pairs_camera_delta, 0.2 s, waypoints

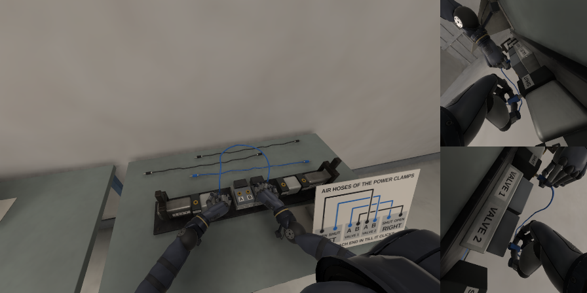R 209 165 732, 25 -61 75, -96 -28 10, 2, tips 14 34 106, 18 58 108, 6 45 63, -10 43 56, -22 41 51. L 0 195 696, 4 -66 75, -100 1 6, 2, tips 18 -34 106, 19 -57 108, 6 -45 63, -11 -43 56, -22 -42 51. Base. Camera 746, 0 -70 -71

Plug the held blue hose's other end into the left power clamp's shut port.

R: position x=+0 y=+2 z=+2 rotation rx=-0.3 ry=+0.0 rz=-0.1 grip=-2 thumb thumb_x=+4 thumb_y=+15 thumb_z=-8 index index_x=+4 index_y=-17 index_z=-12 middle middle_x=+0 middle_y=+0 middle_z=+1 ring ring_x=+0 ring_y=-1 ring_z=+0 little little_x=+0 little_y=+0 little_z=+0 | L: position x=+0 y=+1 z=+2 rotation rx=-0.3 ry=+0.0 rz=-0.1 grip=-1 thumb thumb_x=+3 thumb_y=-16 thumb_z=-8 index index_x=+4 index_y=+17 index_z=-12 middle middle_x=+0 middle_y=+0 middle_z=+0 ring ring_x=+0 ring_y=+0 ring_z=+0 little little_x=+0 little_y=+0 little_z=+0 | base forward=+0 left=+0 turn_left=+0.0
